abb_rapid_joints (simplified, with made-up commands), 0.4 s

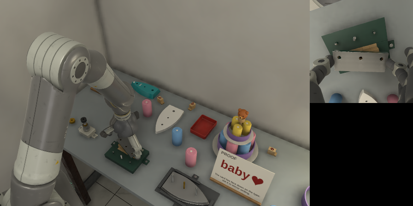R joints -9 25 21 126 -24 36 -59, 435 200 63, 0 2 -100, 0 100 2, 109, tips 0 -69 176, 30 99 175, 0 63 178, -30 98 175. Torso joints 733. Base. Camera 141 -470 996, 39 60 -70, 80 -59 -5
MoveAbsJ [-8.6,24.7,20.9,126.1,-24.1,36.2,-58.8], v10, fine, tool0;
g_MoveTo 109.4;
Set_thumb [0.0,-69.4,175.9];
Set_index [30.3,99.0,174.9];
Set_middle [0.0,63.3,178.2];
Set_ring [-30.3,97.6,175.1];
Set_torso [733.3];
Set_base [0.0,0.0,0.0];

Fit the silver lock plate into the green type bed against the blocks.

MoveAbsJ [-7.8,24.0,22.0,127.2,-24.4,36.0,-61.5], v20, fine, tool0;
g_MoveTo 94.5;
Set_thumb [0.0,-47.6,176.3];
Set_index [30.3,98.7,175.0];
Set_middle [0.0,29.1,175.3];
Set_ring [-30.3,94.4,176.7];
